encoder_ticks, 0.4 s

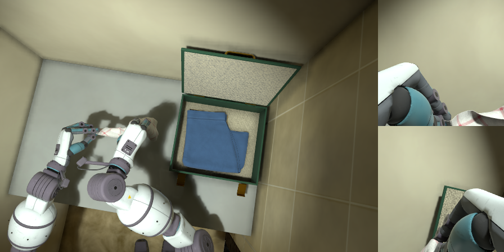R joints 47 10 -33 107 -22 -97 66, 779 -88 411, 50 -3 -86, 67 -62 41, 0, tips 21 48 155, 30 65 155, 5 61 155. L joints 30 26 -22 105 27 -43 58, 772 96 315, 42 -68 -60, -91 -27 -32, 0, tips 18 -53 153, 31 -61 155, 6 -62 154. Torso joints 568. Base. Camera 629 -265 1330, 15 0 -99, -2 -100 0
2584,2163,1671,3261,1794,945,2799,0,21,48,155,30,65,155,5,61,155,2391,2348,1799,3248,2360,1564,2702,0,18,-53,153,31,-61,155,6,-62,154,568,0,0,2048

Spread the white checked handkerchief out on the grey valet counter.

2578,2192,1663,3270,1837,980,2745,0,26,85,138,28,41,145,7,49,148,2446,2386,1759,3236,2388,1538,2643,0,25,-83,139,28,-40,144,7,-53,149,568,0,0,2048
